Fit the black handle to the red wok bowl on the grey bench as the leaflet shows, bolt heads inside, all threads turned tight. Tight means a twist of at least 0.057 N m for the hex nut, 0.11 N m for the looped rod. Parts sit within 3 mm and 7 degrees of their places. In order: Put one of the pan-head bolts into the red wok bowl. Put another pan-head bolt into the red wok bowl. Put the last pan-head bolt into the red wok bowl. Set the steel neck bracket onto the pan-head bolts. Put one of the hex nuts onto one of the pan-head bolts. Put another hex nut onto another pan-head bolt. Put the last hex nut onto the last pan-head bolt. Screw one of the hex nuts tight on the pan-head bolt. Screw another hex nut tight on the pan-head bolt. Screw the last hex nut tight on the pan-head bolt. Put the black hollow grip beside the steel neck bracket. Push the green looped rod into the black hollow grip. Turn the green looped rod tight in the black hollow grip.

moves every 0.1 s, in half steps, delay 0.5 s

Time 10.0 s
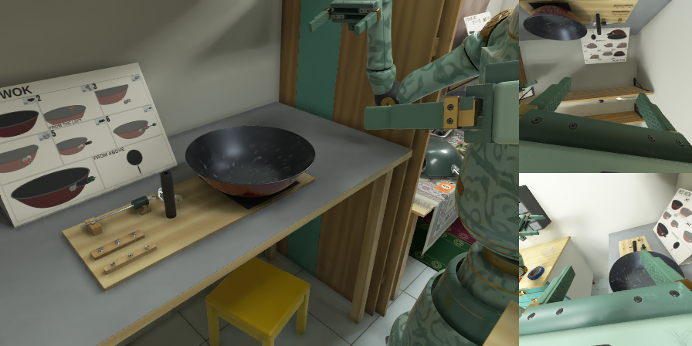C530 R545539479439529427425506566110e599592521 L539540347428530562431471433110e610588308

hold
B502501499
B507505496
L498500499 B513509493
B518512489
R498500499 B523515487
B525517486
B526517485
B525516486
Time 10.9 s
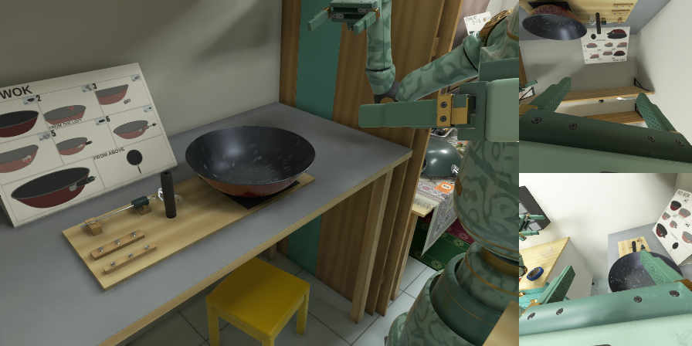C530 R544539479438529427425506566110e598592521 L537540348428530563431471434110e608588308

B521514488
B515510491
B509506494
hold
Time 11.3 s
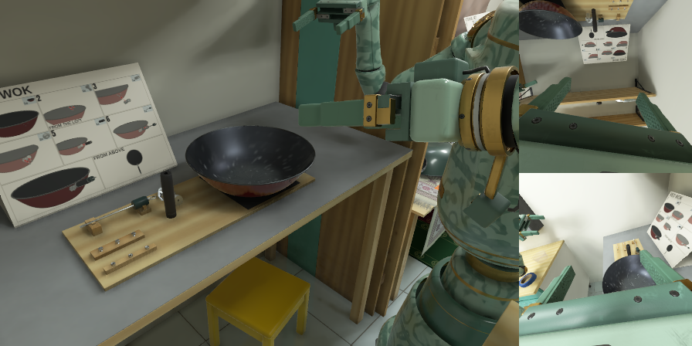C530 R534539480435529430428506569110e591592520 L522540348431530565428472437110e593588306

hold
hold
hold
hold
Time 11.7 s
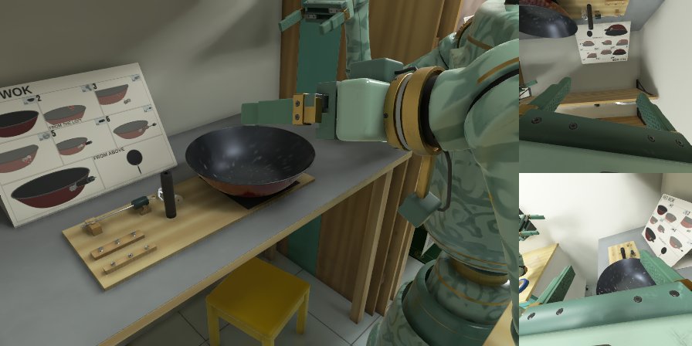C530 R526539480433529432430506571110e584592519 L510540350433530568426472439110e579588305

hold
R502498501501492507460 L502498510491510495460
R504496502503480515460 L498498521481522490460
R506494501505466530460 L496500538465538484460
R509488500504456543478 L493498553457552479480
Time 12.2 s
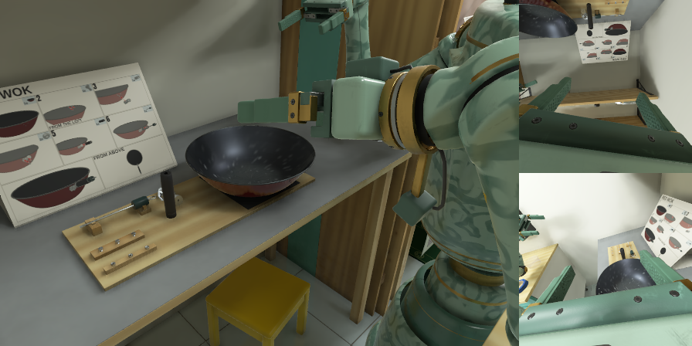C530 R526539481433529432430506571110e584592519 L510540350433530568426472439110e577588305

R512478495500454556500e495512475 L488492561458562480500
R515466490492456566500e486512463 L479486566470566489500
R516448482484464573500e479510450 L454476562502554510500
R518430478476472576500e470504437 L427464552536536530500
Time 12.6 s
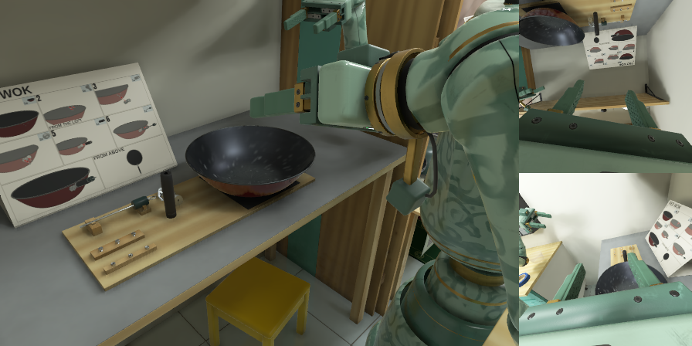C530 R527538481438525426423499564066e584592518 L509540353443540571418470451069e575582302

R525412475466480573500e463498420 L415458532557512541500
R530398477456486567500e459492406 L411454519568492547500
R537384490444490554500e460484400 L411450510572478547500
R542376502436488543500e469482409 L412448504572470544500
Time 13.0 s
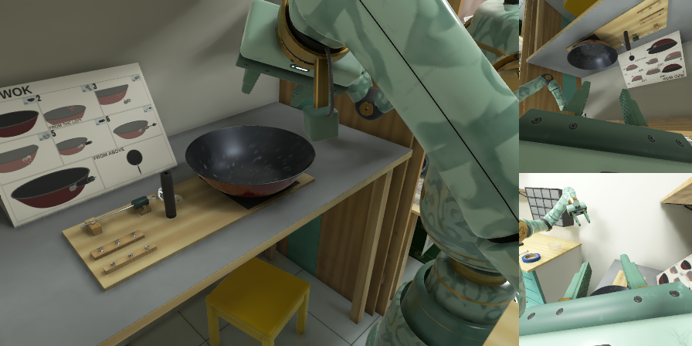C530 R529534480457505410414469540050e583595514 L507538365478564574404473495050e563552296

R544376512431486532500e478484421 L412454499564460541500
R541382521428484521500e485486429 L414460496557452537500
R531392532427478505500e492488433 L418472497546446533500
R516408538428468491500e498488436 L426484504530442529500
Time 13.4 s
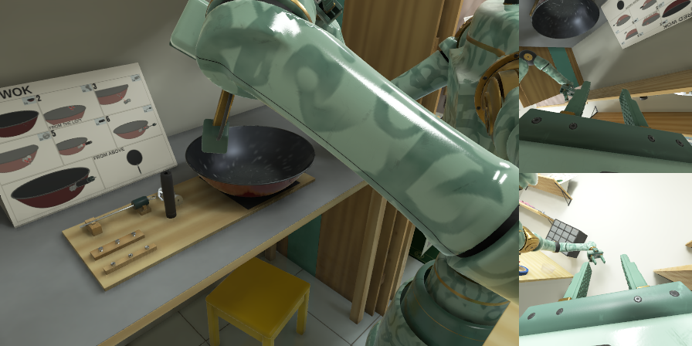C530 R534516475480465408434435539050e576594498 L490530374477529593414449495050e561548296

R502422544429462481500e504496450 L437502508508436523500
R489438542433458472500e506504471 L451518503493432514500
R477456531440456464500e508508484 L462536491478432502500
R465474515449458460500e508512511 L471554478471436491500
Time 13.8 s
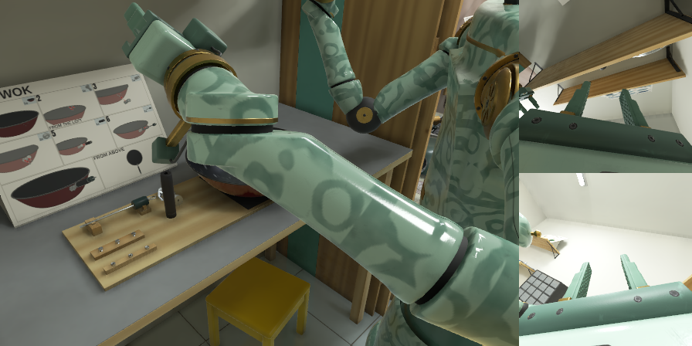C530 R543488478503420440444449566050e570591481 L469520374449472581443440444050e559558299

R461488497461460459500e506516580 L476568465474444482500
R456502486470464459500e503506637 L478576461485456472500
R448514479475464457500e498488628 L479582462495464466500
R437528465479462450500e495476588 L480594460512468461500
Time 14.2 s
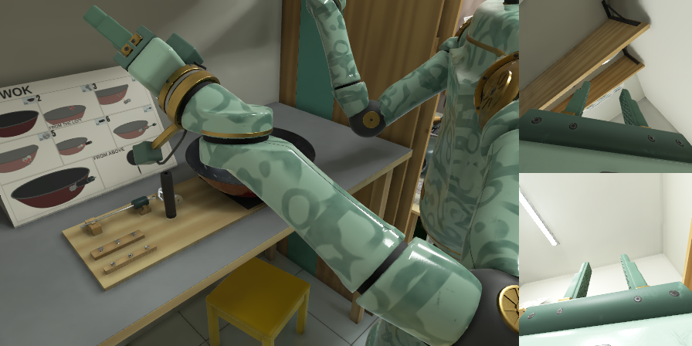C530 R542472487498401486421493561050e570589472 L455523375423462551484435426050e552568305

R426542443484460440500e490472549 L481614458530470452500
R424560426492464433500e490474528 L485628465543474448500
R431578421502470431500e491480513 L493632478550478447500
R441594424513478432500 L501634494557480448500
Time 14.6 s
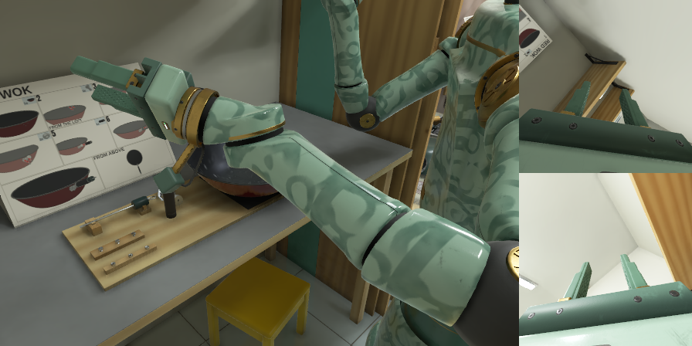C530 R532471487469405509412532533050e571591486 L449538367404482523499424435050e551558302

R447608429519484433500 L509636505558480449500
R455620449525492436500 L514624512553484455500
R459630470530500439500 L518610516546486459500
R468634488528502442500 L515580515536490469500
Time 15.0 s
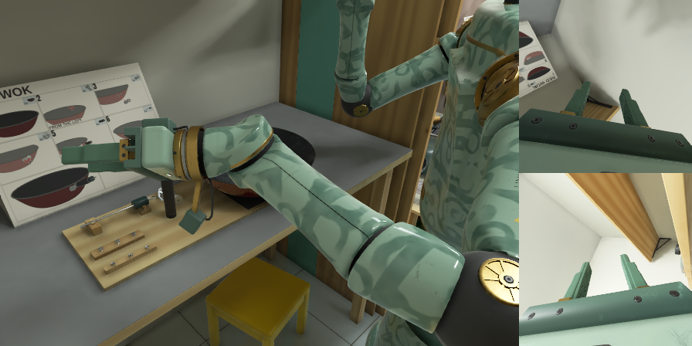C530 R517481474430429504429570506050e569586498 L445563359401514503489442419050e550563305

R476638499523502444500 L511552510525494479500
R487638500517500446500 L506526505513496489500e502514505
R499638497512496447500 L504510502
R514636491506492446500
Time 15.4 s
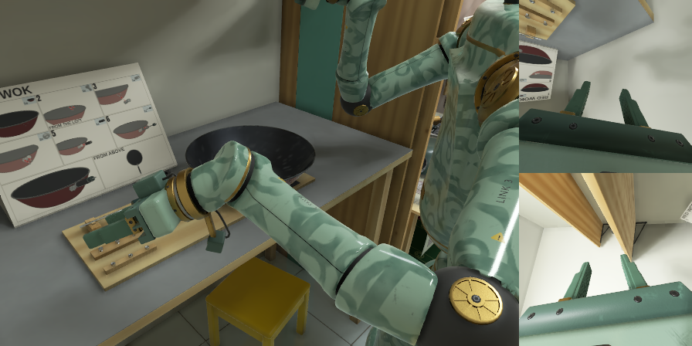C530 R505505462405470489468594514050e569585498 L447591360412547503488483402050e549571309

R527634487501490446500
R541630483498490447500
R550626481497490446500e535542460
R560622484497492446500e539542455
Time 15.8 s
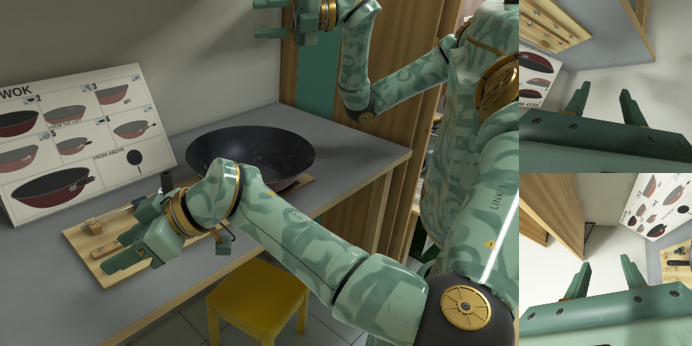C530 R501531461401506488502596528050e573590498 L449601362418557507491500400050e549574310

R569618489498494447500
R573610493501494451500e537528499
R571598499501496455500e526512554
R555576502503498465500e514496577
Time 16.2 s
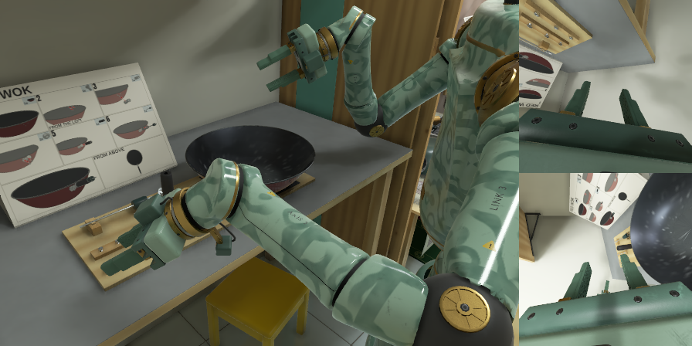C530 R507564458414547481540586532050e579599494 L449601362419558507491500400050e549575311

R539550503501500476500e504486570
R522524500500500487500e499486545
R509508500
R500502500
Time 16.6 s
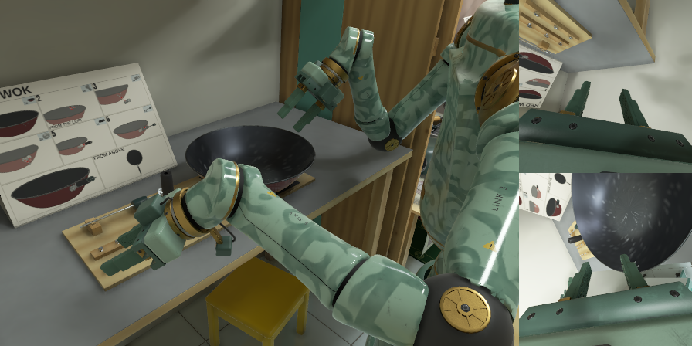C530 R522588455437574476566567534050e588607489 L449601362419558507491500400050e549575311

hold
hold
B501501493
B503502478
